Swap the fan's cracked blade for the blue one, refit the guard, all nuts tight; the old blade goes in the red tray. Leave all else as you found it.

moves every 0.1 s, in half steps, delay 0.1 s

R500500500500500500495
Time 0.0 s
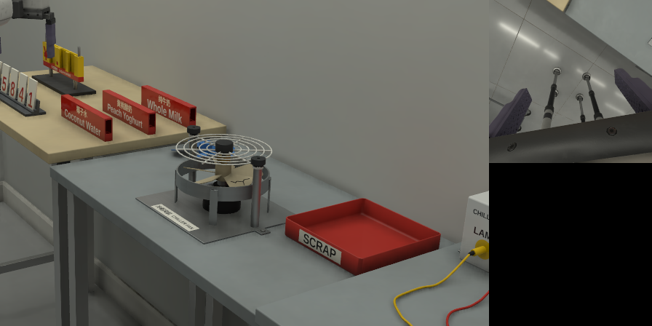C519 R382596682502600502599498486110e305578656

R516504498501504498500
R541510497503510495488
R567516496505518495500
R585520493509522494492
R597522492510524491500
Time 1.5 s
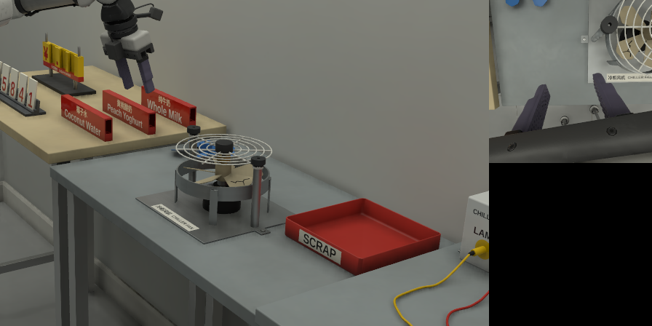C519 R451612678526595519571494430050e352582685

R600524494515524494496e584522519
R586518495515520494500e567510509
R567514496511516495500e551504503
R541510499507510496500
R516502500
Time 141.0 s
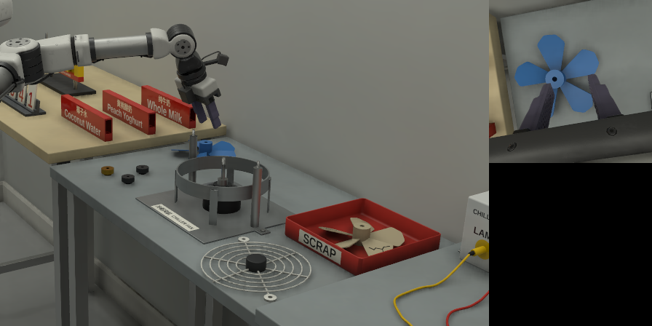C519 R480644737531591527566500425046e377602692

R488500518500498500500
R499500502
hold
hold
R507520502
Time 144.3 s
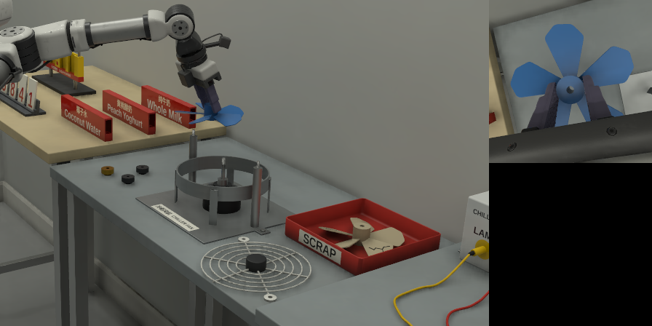C519 R484628715534591524557500418033e378592690

R514450401500510500500
R516456398500510500500
R515462396498510501500
R515468394498510501500
R514478392500510500500e531494492
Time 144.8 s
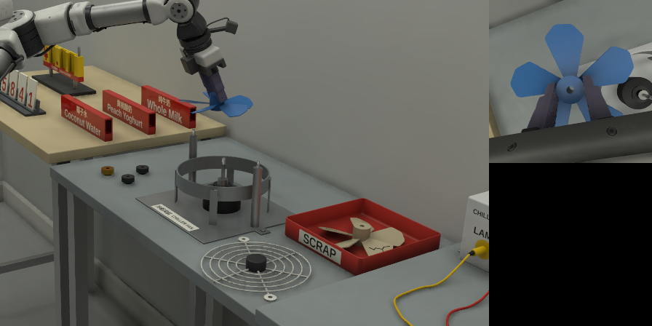C519 R489615685536591520549500413033e382584686

R516492392500510500500e541514497
R517506394500510500500e542512495
R513530403500508500500
R511552418500508500500
R509568448498508501500
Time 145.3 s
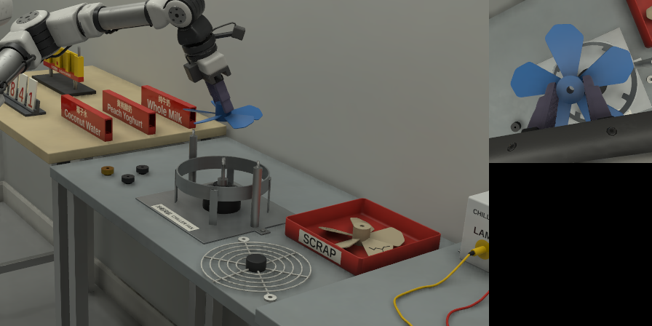C519 R493618660538591518542501409033e392586685

R505570474498508501500
R502554491
R499532498
R498520501
R498516501
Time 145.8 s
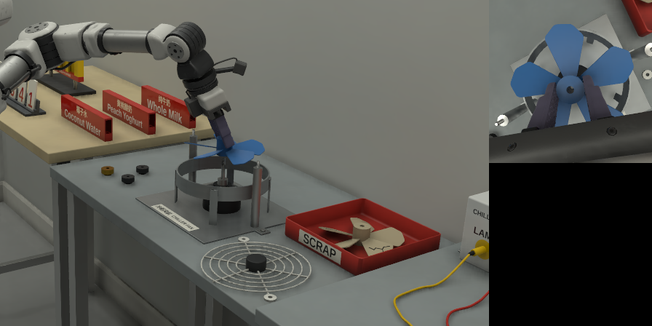C519 R494632655538591516538500407033e393592686

hold
hold
R500500500
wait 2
R500508500
R500516500
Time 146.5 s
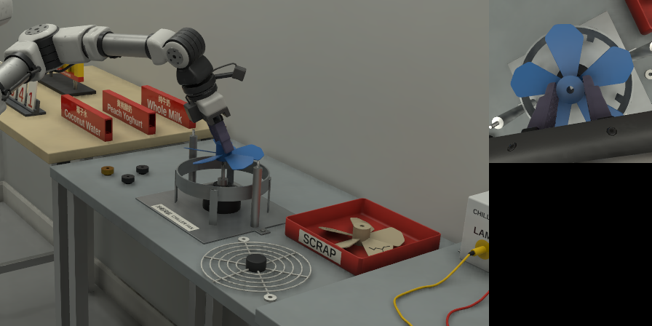C519 R494634655538591516538500408033e393593687

R501518502
R500514500
hold
R500502500
hold
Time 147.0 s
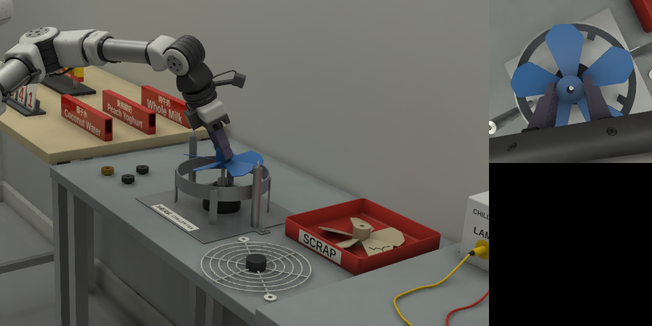C519 R494637655538591516538500408033e393594687

hold
R500512500
R500524500
R500530500
R500526500
R500520500
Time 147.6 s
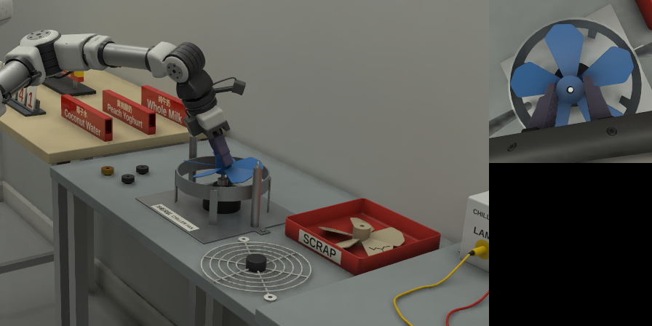C519 R494643655538591516538500408033e393596688

R500514500
hold
R500502500
hold
hold
R500502500500500500513
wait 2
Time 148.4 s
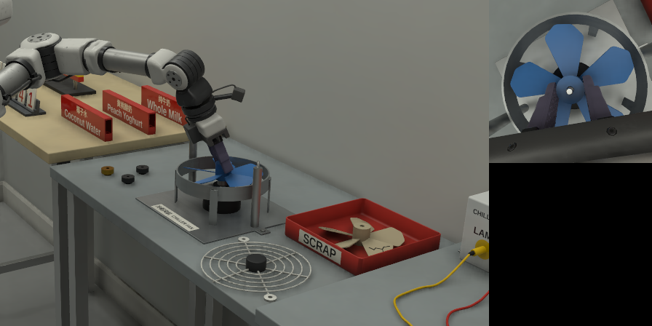C519 R494645655539591516538500408033e393597688

hold
hold
hold
R500488500
R500466500
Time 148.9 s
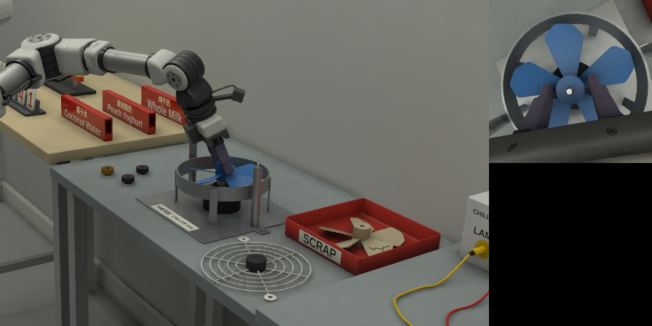C519 R494644655538591516538500408046e393597688

R495440504502502501500
R484424509505502503500
R466426520505502505500
R448442531506504507500
R431466542506504507500e437490511
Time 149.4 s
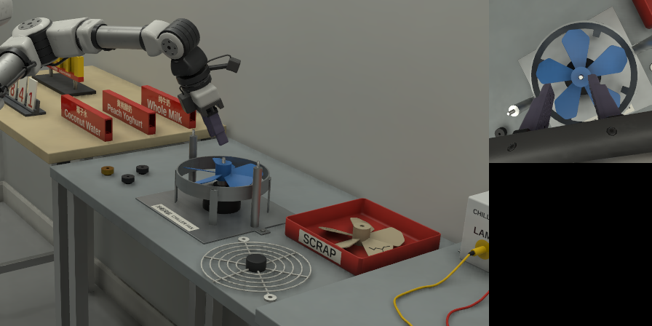C519 R487627659536591519536505407046e387588687

R418488549506502507500e423504515
R411508553506502509500
R411520553508504508500
R413528553508504508500
R415534552506504509500
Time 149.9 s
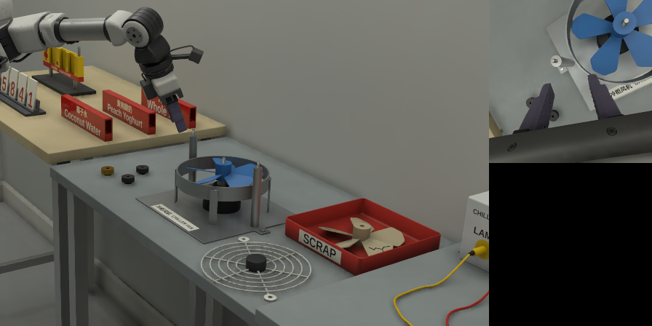C519 R463629672531592524532514406046e363591690

R416538550506504509500
R416542550506502509500
R418544549506502509500
R418546549506504509500e417534485
R420546549506504509500e416534481
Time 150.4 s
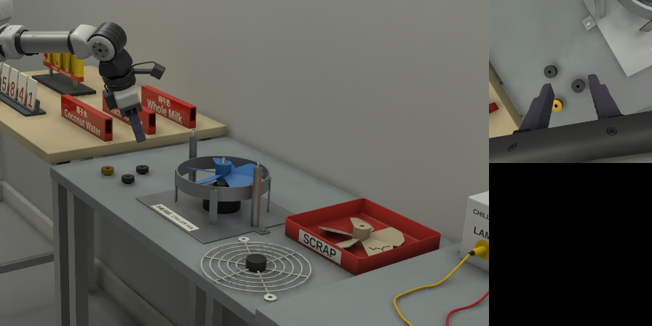C519 R440640686525593529528522406046e339598687

R423548546506502507500e425534477
R432544539506502507500
R445536534506502507500
R465524522
R484510509
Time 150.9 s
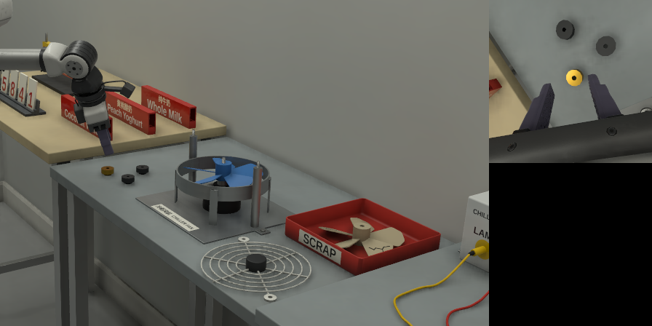C519 R424651695520592533524528407046e323605681

R496502501
hold
hold
R503512503490508509500
R506524507478514518500
R506530509475516521500
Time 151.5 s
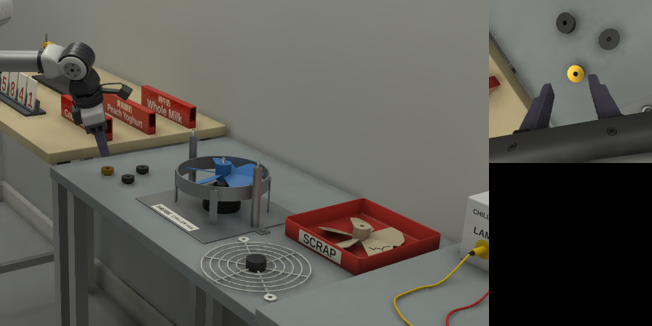C519 R424652696517595527520524405046e326605683

R504528507475516521500
R504528505474516519500
R503530503476516517500
R501536502483512513500
R500538500491506506500
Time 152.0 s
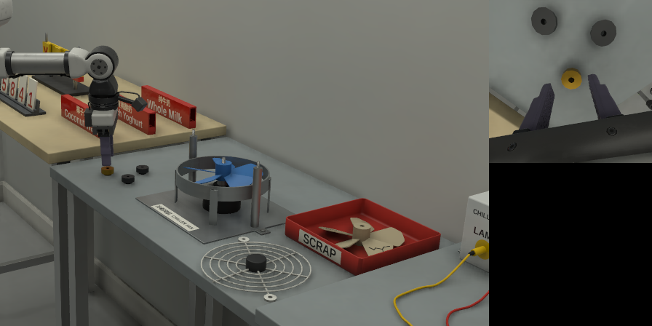C519 R425661697502600502503502400046e336608688

R500530500
R500518500
R498508501
hold
R500502500
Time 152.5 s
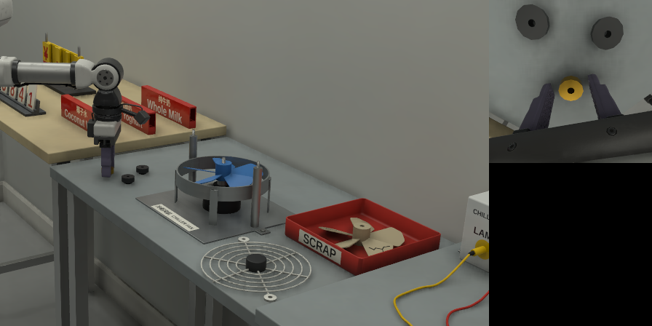C519 R425666697500600500501500400046e336610688

R502500499500500500472
hold
hold
hold
hold
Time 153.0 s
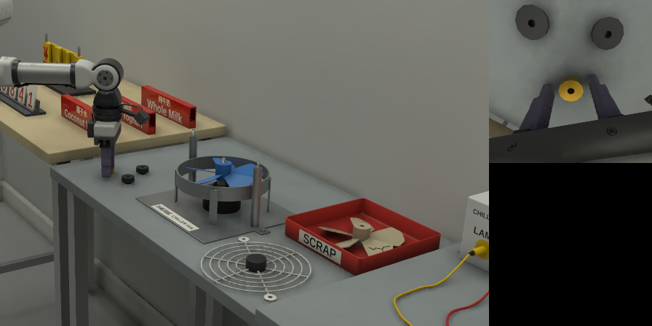C519 R425666697500600500501500400032e336610688

hold
hold
hold
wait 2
R500486500
R502470499
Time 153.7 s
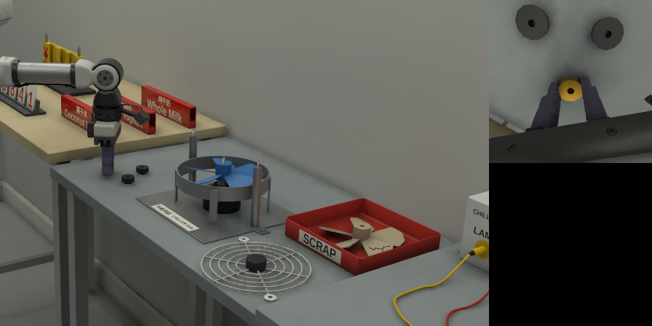C519 R425665697500600500501500400027e336610688

R509448494500498500500
R521430486
R537422477
R551420467500498500500
R562426460
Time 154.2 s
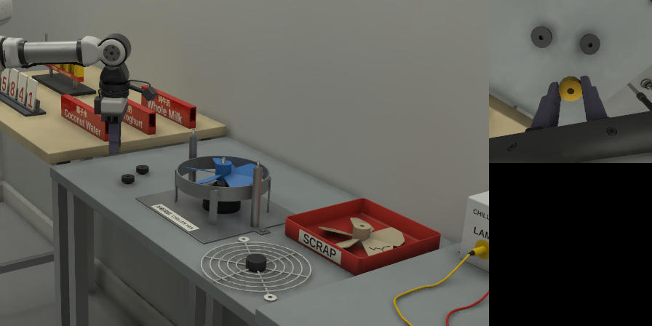C519 R432647693500600500503500400027e344600689

R567432457500498500500
R572440453500498500500
R576446450500498500500
R578452450500498500500
R579456449500498500500e587476493
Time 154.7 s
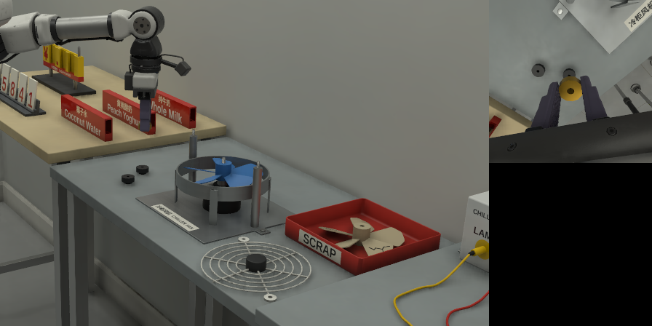C519 R452631680500600500504500400027e365589689

R581462449500498500500
R583468446499498498500
R584476444499498498500
R586482443500498500500
R589494445500498500500
